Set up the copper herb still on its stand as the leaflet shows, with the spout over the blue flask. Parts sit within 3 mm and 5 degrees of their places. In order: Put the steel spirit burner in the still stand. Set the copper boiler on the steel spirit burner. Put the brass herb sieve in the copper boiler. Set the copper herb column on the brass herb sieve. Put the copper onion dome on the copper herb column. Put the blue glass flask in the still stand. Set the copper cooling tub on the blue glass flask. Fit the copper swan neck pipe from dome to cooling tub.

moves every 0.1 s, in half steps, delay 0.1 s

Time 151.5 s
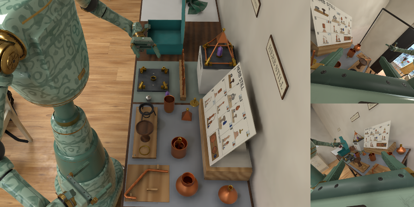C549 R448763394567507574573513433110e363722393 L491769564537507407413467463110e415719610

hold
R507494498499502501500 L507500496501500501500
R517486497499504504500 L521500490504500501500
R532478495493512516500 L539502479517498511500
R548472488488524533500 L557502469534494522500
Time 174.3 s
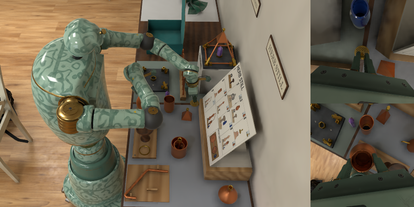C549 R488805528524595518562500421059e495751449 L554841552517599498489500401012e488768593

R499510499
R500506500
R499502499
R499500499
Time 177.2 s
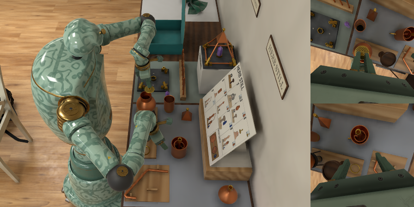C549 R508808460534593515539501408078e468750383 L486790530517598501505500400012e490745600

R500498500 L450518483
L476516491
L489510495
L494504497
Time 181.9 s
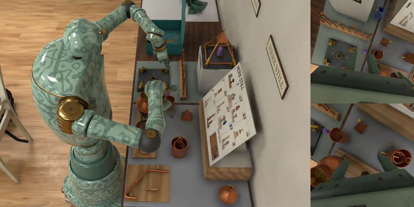C549 R514809513524595520567499426087e494752430 L520790574533594502507500400030e460742631

R506506614500480503500 L568488602501500490500
R503516603500486500500 L564492595
R500522578501492499500 L551494577501500496500
R499522544 L535498550
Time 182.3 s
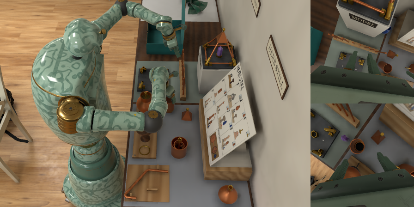C549 R515811532520596521574500433087e495753447 L532788592537593503507500400030e455742634

R500516517 L519500524
R501510504 L507500507
R501504501
hold
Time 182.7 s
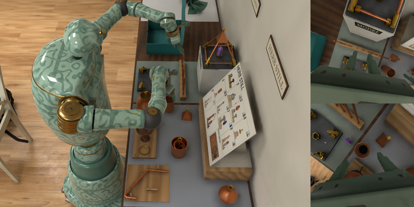C549 R516814536520595522575500434087e494756453 L536788597537593503507500400030e454742634

R500500500
hold
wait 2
R503512503
R507528507
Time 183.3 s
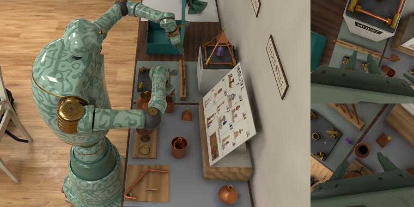C549 R516814536520595522575500434087e494756453 L536788597537593503507500400030e454742634

R513552512
R516570515
R514566517
R512556514 L500498500
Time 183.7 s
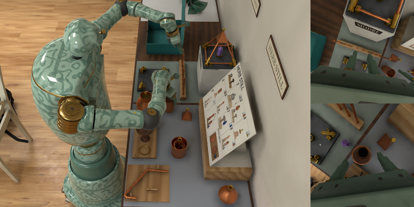C549 R518824539520595522575500434087e492762457 L536788597537593503507501400030e454742634

R507538510
R504526504
R501512504
hold
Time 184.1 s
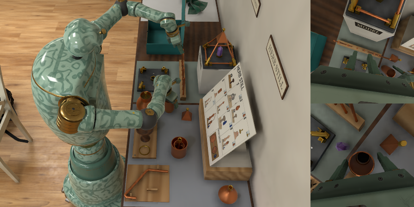C549 R520834541520595522575500434087e489767461 L536788597537593503507500400030e455742634

hold
R499500499500500500460
R500500497500500500460
R499500499500500500460
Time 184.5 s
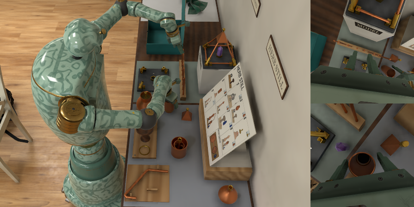C549 R520834541520595522575500434072e489767461 L536788597537593503507500400030e455742634

R500498500500500500490
R500498500500500500490
R500498500500500500490
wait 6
R497496500
hold
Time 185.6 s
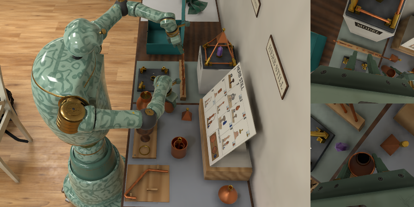C549 R520835541520595522575500434058e489767461 L536788597537593503507500400030e455742634

hold
hold
R499484499 L505502491
R500466497 L514506477
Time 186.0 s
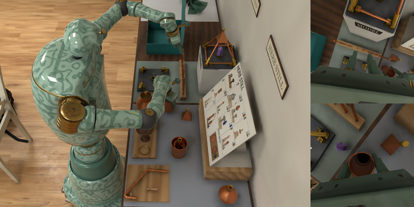C549 R520833541520595522575500434058e490766461 L536788596537593503507500400030e455742634

R497438489 L527512457500498500500
R494412480 L541514440499494499524
R488392469 L551512421499492499500
R479382461500502500500 L556510410500492500500
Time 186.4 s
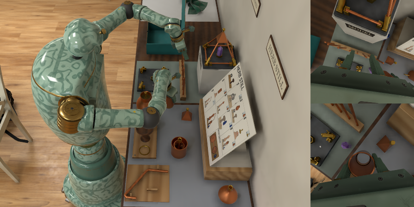C549 R519820539520595523575500434058e492760457 L543791587537593504510500401054e463743630

R471380458 L558506403501492499500e581500431
R462382458e512434453 L559504401500492497500e578498422
R448390459 L560512406500494497500
R434396459 L563522414500494497500
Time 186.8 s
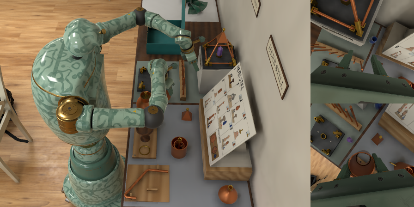C549 R511792529521595523574500433058e496743445 L557794564537593506516500401054e483744610

R417414462 L558536434499494499500
R400434465500500500500 L549546455
R392468471 L532542478
R399498478 L517526494
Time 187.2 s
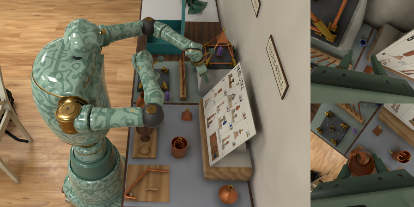C549 R495779523521595523574500433058e496734440 L566801554537593507519500402054e490747598

R426512487 L507514501
R457514492
R479510496 L500502500
R490506499
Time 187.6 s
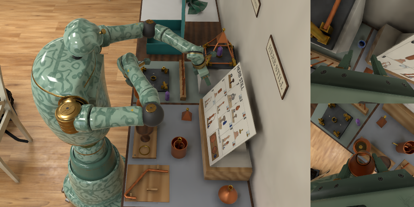C549 R481782520521595523574500433058e496734441 L568804554537593507519499402054e491750596

R496502499
hold
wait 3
R504498507
R512500517
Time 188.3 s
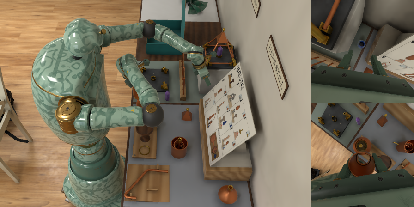C549 R481782520521595523574500433058e496735441 L568804554537592506519499402054e491750596

R522502526
R528506535
R528518535500500500500
R522528529
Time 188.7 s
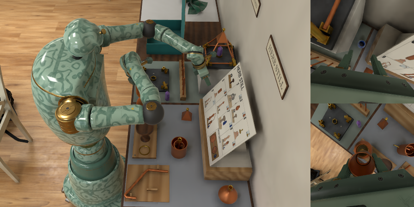C549 R485783525520595523574500433058e496735444 L568804554537592507519499402054e491750596

R513524515
R506518506
R501510501
hold
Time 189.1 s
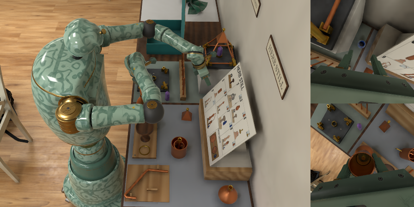C549 R489788529520595523574500433058e496738447 L568804554537592506519499402054e491750596

R497502500
hold
R499508499e500514500
R499514499
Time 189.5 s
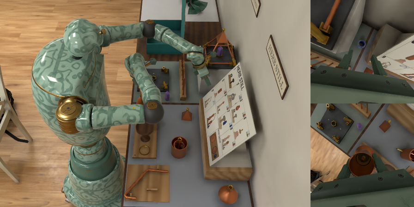C549 R489789529521595523574500433058e496739447 L568804554537592506519499402054e491750596

R499520499
R499518499
R500514500
R499506501
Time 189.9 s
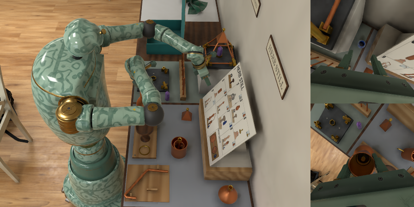C549 R489793529520595523574500433058e496742447 L568804554537592506519499402054e491750596

R499502501
hold
hold
R500498500
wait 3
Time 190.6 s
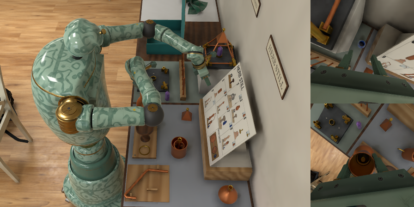C549 R489794529521595523574500433058e496743447 L568804554537592506519499402054e491750596

R497500500500500500520
hold
hold
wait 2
R499488499
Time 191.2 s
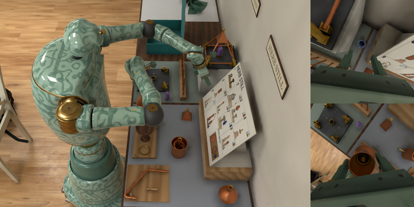C549 R489794529520595523574500433078e496743447 L568804554537592506519499402054e491750596

R499474499
R503454497
R508436491
R526434470500506500500
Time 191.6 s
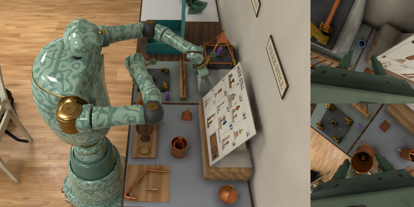C549 R490785529520595523574500433078e496737446 L568804554537592506519499402054e491750596

R548448441499510499500
R568466415500518497500
R579482401500524497500
R580494394500528497500
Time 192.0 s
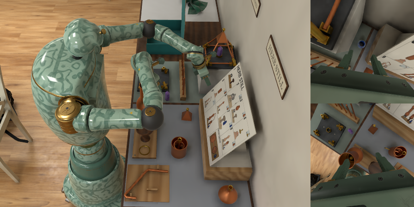C549 R500777515524595521568499426078e496733435 L568804554537592506519499402054e491750596

R580500391500528497468
R577506391501528496500
R576510390500530497500
R573512390500530497500
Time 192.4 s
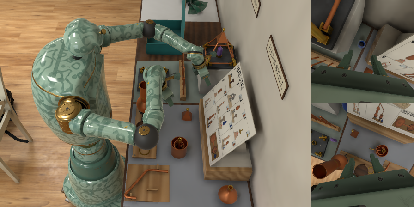C549 R517778492529594517551499414046e491733415 L568804554538592506519499402054e491750596

R573514387500530497500
R571516388501528496500
R571518388501528496500
R571518388499528496500
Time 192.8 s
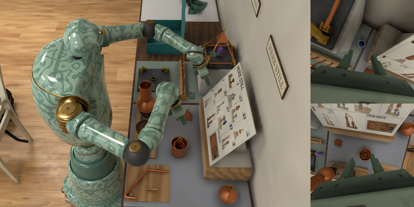C549 R534782465534593510530500405046e481737396 L568804554538592506519499402054e491750596

R569520388499528496500
R569524388500530497500
R571526388501530496500
R571530391501528496500
